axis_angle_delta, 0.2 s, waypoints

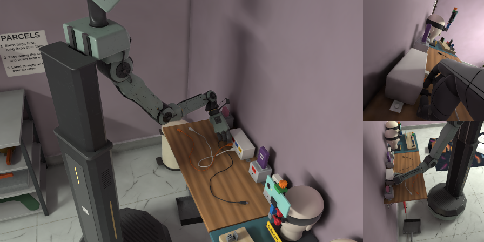R 614 -236 20, 14 -28 -95, -61 -78 14, 10, tips 18 36 128, 23 76 131, 8 54 76, -13 52 67. Base. Camera -644 -1002 1244, 60 53 -60, 67 -74 2

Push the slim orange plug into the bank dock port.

position: -0.1 0.0 0.0; gripper: 1.1; thumb: 0.3 0.0 0.0; index: 0.0 0.0 0.0; middle: 0.0 -0.1 0.7; ring: 0.0 -0.2 0.6
base: 0.0 0.0 0.0
